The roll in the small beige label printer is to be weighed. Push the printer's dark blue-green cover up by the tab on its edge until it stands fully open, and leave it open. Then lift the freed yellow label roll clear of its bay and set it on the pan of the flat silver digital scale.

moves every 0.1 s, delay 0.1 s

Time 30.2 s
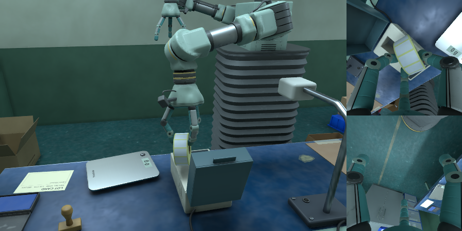C523 R497529571500600500507500400142t500418647i571541647m429541647e508485639 L508581405505598481402509517036t500539647i517491647m483491647e570507442

L471496515492523495500e472499514
L472496516491523495500e473498514
L471496516491523496500
L472497516491523496500
L473498515491522496500
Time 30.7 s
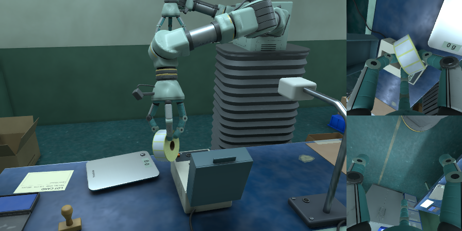C523 R497529571500600500507500400142t500418647i571541647m429541647e508485639 L496580411504595468413519546036t500539647i517491647m483491647e561505446

L473498515491522495500
L473498515491523495500
L474498515491523495500
L475499515492523495500
L476500515492523495500
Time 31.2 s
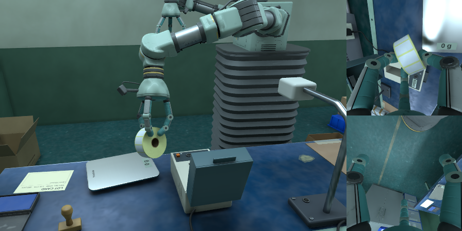C523 R497529571500600500507500400142t500418647i571541647m429541647e508485639 L485580415499590457433531567036t500539647i517491647m483491647e553505451

L476500514492523495500
L477501514491523495500
L478501514491523495500
L478502514491523496500
L479502513491523496500t500493499i500500499m501500500
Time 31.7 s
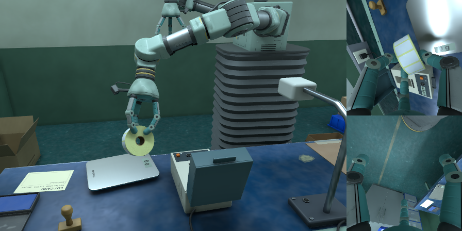C523 R497529571500600500507500400142t500418647i571541647m429541647e508485639 L474581420490585448459544580036t500539647i517491647m483491647e547506455

L480503513491523496500t500488498m501499499
L482504512491523495500t500484497i499500498m502500499
L483504512491523495500t500480496i498503497m502503498
L484505511492523495500t500479495i497507497m502507498
L485505511492523495500t500480494i496512496m503513497
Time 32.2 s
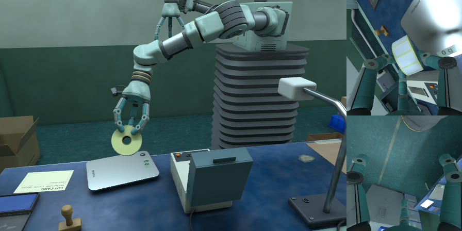C523 R497529571500600500507500400142t500418647i571541647m429541647e508485639 L465584424478580443489555582037t500535647i517486647m483485647e543507458

L486506510492523495500
L487507510491523495500
L489508509491523495500
L490509509491523495500
Re499501498 L491510508491523496500e500515499
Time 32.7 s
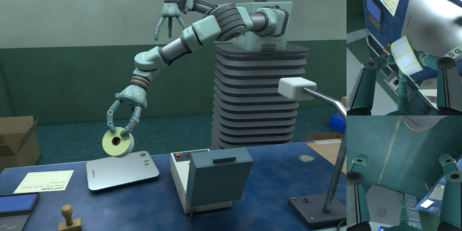C523 R497529571500600500507500400142t500418647i571541647m429541647e508485639 L459587428466575444519564574037t500533647i517485646m483485647e542509459

L493511507491523496500e501516498
L494512506492522496500e502515498
L495514505493519496500e499515501
L496516505494515497500
L497517504
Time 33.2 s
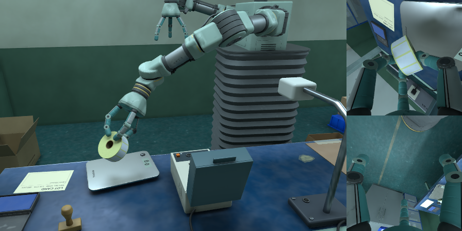C523 R497529571500600500507500400142t500418647i571541647m429541647e508485639 L455592430454572448544570557037t500533648i517485646m483485647e543513458

L499517503t500501498i499510500m501509498
L500514502i499514500m502514497
L502511501t500499497i498518499m503517496
L501506501t500491496i497516497m504515495
Lt500482495i497511496m504511496
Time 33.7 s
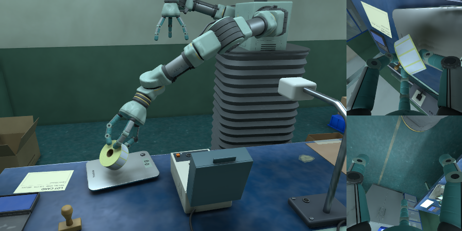C523 R497529571500600500507500400142t500418647i571541647m429541647e508485639 L453600431451571449549571551037t500543647i517493648m483493646e542518460

Lt500478495i496504495m504505497
hold
hold
hold
L504496504t500491498i500499500m500499500
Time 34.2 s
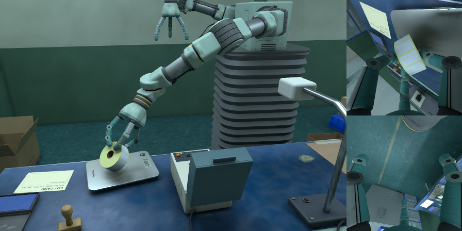C523 R497529571500600500507500400142t500418647i571541647m429541647e508485639 L453601431451571449549571551036t500541646i517492646m483492646e542519460

L506494506t500501500i500501500m500501500
L508493507t500503500i501501500m499501500
L507493507t500504500i503501500m498501499
L507495506t500503500i504499500m496499500
L505498504t500507500i510494500m489494500
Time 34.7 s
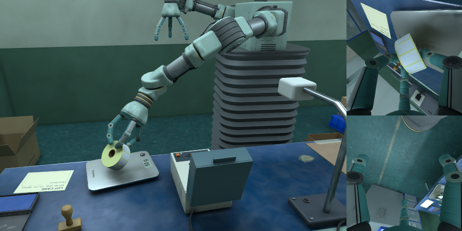C523 R497529571500600500507500400142t500418647i571541647m429541647e508485639 L455600433451571449549571551040t500544646i518491647m482491646e543518459

L503502503500500499500t500517500i523486500m477486501
L502505501501500498500t500526499i528482500m472483500
L501507501502500497500t500526498i523485500m477485500
L501508500504500496500t500521496
L500508499505500495500
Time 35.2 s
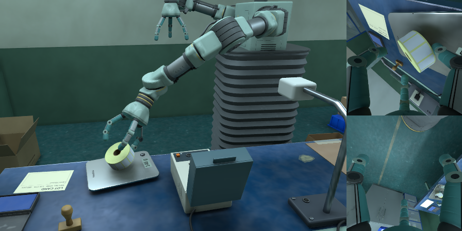C523 R497529571500600500507500400142t500418647i571541647m429541647e508485639 L456601433452572450550570552100t500571646i545475647m455475647e543518459

L499508499506500494500t500504499
L498508498508500492500t500499501
L498508498511500490500t500497502e488516514
L498508497514500487500t500495502e484522520
L498509499515500486500t500494502
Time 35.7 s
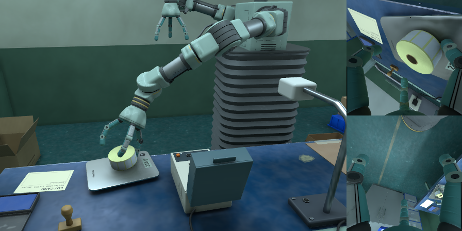C523 R497529571500600500507500400142t500418647i571541647m429541647e508485639 L455605432459580457556560558116t500582644i550471647m450471647e540521462

L501506503512501489500t500494502
L505503508t500493502
L507498508t500492501
L508492507501500499500t500491501
L506480505t500492500
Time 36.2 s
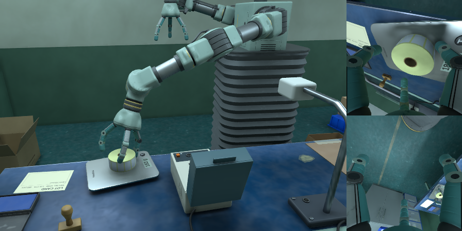C523 R497529571500600500507500400142t500418647i571541647m429541647e508485639 L455609433470590469563543565109t500572647i550471647m450471647e536526467

L505467505t500493500
L506451506t500493500
L509441508t500494500
L514437514
L519441518
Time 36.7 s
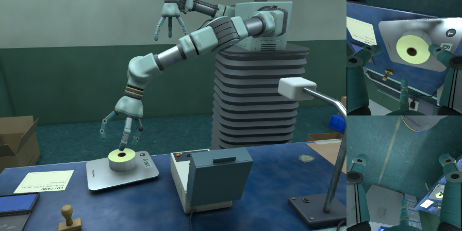C523 R497529571500600500507500400142t500418647i571541647m429541647e508485639 L457596435470591470563542565101t500560647i550471647m450471647e540516461

L520454519t500499500
L518469517
L512483512
L507492507
hold
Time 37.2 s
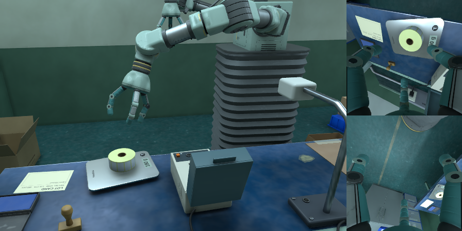C523 R497529571500600500507500400142t500418647i571541647m429541647e508485639 L463579441470591469563543565100t500558647i550471647m450471647e548502455

hold
hold
hold
hold
hold
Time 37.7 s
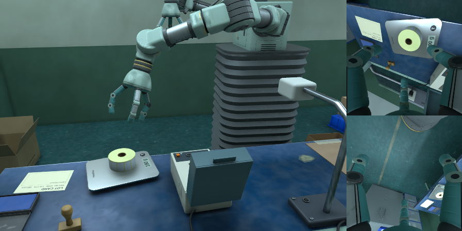C523 R497529571500600500507500400142t500418647i571541647m429541647e508485639 L464579441471591470563542565100t500558647i550471647m450471647e548502455

hold
hold
hold
hold
hold
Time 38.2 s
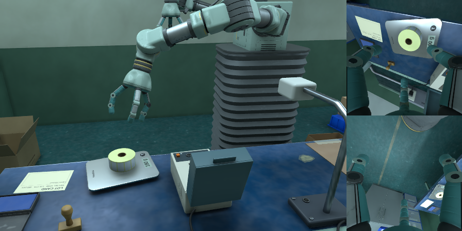C523 R497529571500600500507500400142t500418647i571541647m429541647e508485639 L464579441471591470563542565100t500558647i550471647m450471647e548502455

done
